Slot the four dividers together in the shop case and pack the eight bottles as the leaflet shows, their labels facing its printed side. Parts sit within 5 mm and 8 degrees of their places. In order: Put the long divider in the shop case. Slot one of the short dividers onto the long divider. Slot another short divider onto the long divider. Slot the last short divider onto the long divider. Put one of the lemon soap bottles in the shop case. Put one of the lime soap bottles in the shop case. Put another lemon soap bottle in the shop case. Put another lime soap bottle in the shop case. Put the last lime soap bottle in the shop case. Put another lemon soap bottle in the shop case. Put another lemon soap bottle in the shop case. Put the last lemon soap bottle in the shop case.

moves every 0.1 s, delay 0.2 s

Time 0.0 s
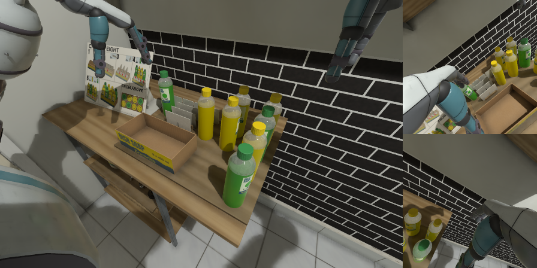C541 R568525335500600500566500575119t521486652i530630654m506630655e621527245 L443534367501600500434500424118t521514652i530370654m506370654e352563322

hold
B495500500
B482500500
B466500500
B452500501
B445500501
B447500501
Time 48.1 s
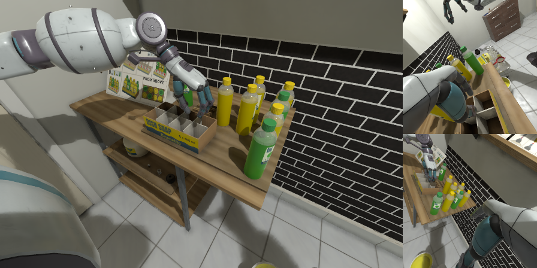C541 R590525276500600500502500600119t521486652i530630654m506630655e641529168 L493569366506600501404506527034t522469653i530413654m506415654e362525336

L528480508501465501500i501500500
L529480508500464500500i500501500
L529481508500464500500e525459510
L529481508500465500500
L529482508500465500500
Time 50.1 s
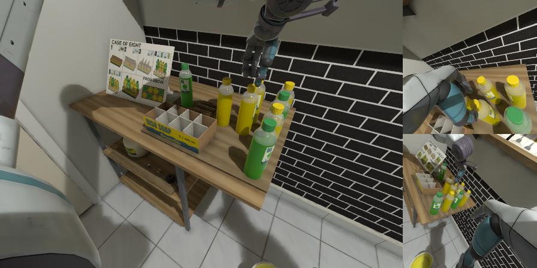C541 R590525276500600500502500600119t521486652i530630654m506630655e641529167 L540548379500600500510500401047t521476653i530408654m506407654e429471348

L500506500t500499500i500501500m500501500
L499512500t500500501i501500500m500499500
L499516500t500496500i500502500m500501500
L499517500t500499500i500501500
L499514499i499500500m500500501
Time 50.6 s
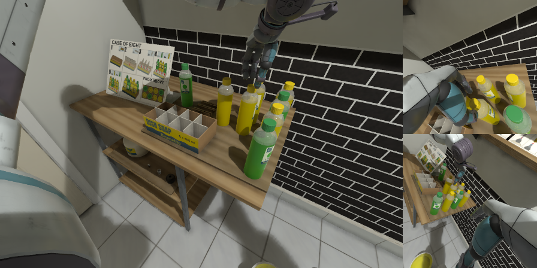C541 R590525276500600500502500600119t521486652i530630654m506630655e641529168 L540551379500600500510500401047t521476653i530408654m506407654e430472349

L499510499t500497500i500502500m500501500
Lt500499500i500501500m500501500
Lt499500500i501500500
Lt500497500i500502500m500502500
Lt499500500i500501500m500501500
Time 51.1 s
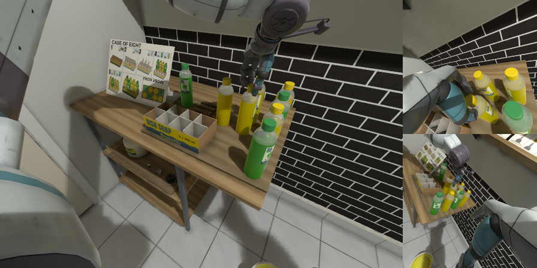C541 R590525276500600500502500600119t521486652i530630654m506630655e641529167 L539556379500600500510500401043t521473653i530410654m506409654e430473350

Lt500499500
Lm500501500
Lt500496500i500504500m500505500
hold
Lt500496500i500504500m500505500
Lt500496500i500504500m500505500
Li500504500m500505500
Lt500497500i500504500m500505500
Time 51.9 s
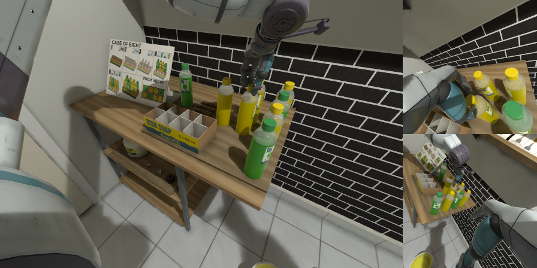C541 R590525276500600500502500600119t521486652i530630654m506630655e641529167 L539556379500600500510500401032t521468653i530415654m506415654e430473350

Lt500497500i500499500m500505500
Lt500501500m500505500
Lm500505500
Lm500505500
Lm500505500
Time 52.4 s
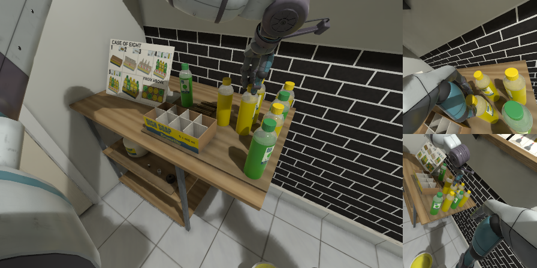C541 R590525276500600500502500600119t521486652i530630654m506630655e641529168 L539556379500600500510500401025t521466653i530416655m506423654e430473350

Lt501493499i500504499m500501499
Lt501486497i500509498m500502498
Lt501488498i500507499
L500499500t501489497i500508498m500503498
L500494500t501487497i499510498m500504499
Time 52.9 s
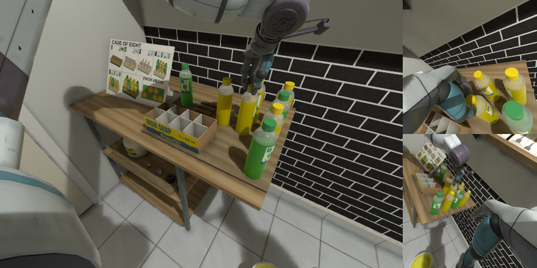C541 R590525276500600500502500600119t521486652i530630654m506630655e641529167 L539556379500600500510500401020t522463653i530417654m506426654e430473350

L499487500t501486496i499511497
L496479499500504499500t501485496i499512497
L491473497500510499500t502483495i500513496m501504498
L482467494500518500500t502481494i500515496e457505495
L474464492500524500500t502479494m501505498
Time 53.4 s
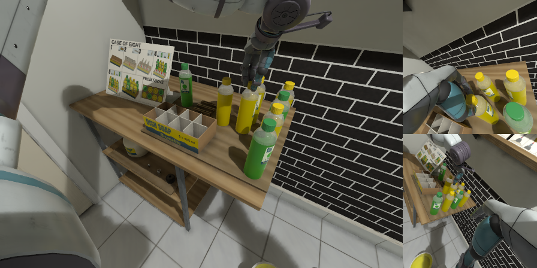C541 R590525276500600500502500600119t521486652i530630654m506630655e641529167 L538551379500600500507500400019t521462653i530417655m505428654e425472348

L468466491500529500500t502478493i499516495m500506498
L467471492500531500500
L467476494499530500500
L468481497499528500500
L465486502499529500500e449544494
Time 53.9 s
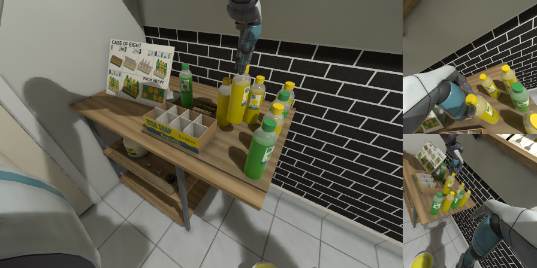C541 R590525276500600500502500600119t521486652i530630654m506630655e641529167 L525536375500600501461501408018t521462653i530418655m506428654e396482345

L460489507499531500500
L455491512499533500500
L453492515499534500500
L453493516498535500500
L454494517498535500500
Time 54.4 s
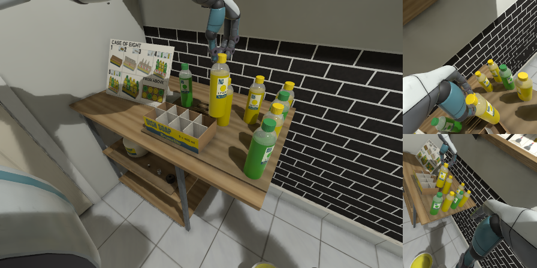C541 R590525276500600500502500600119t521486652i530630654m506630655e641529167 L505530378500600501419501441018t521462653i530418654m506428654e373504340

L457495516499532500500
L460497515499529501500
L465498513499526501500
L470499511499523501500
L475502509499519501500
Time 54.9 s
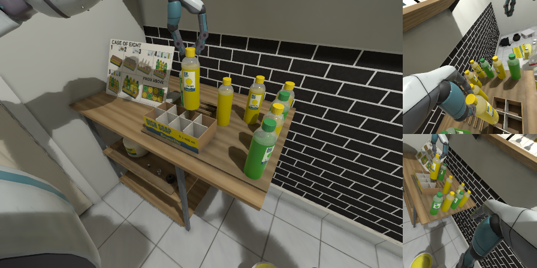C541 R590525276500600500502500600119t521486652i530630654m506630655e641529167 L483528386501600501400501493018t521462653i530418654m506428654e365516338

L479505508499516501500
L484508506499512501500
L490510504499508501500
L495509501
L499507500499501501500
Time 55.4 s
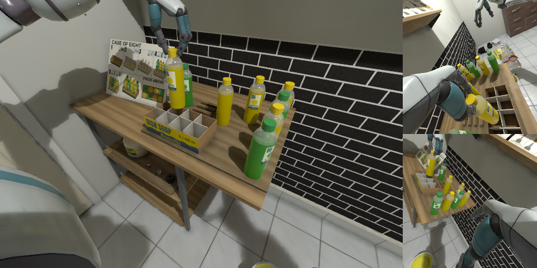C541 R590525276500600500502500600119t521486652i530630654m506630655e641529167 L472531390501600501402501522018t521462653i530418654m506428654e365518338

hold
L500500499500500501500
hold
hold
L502500501t503478493i499517495m501504499
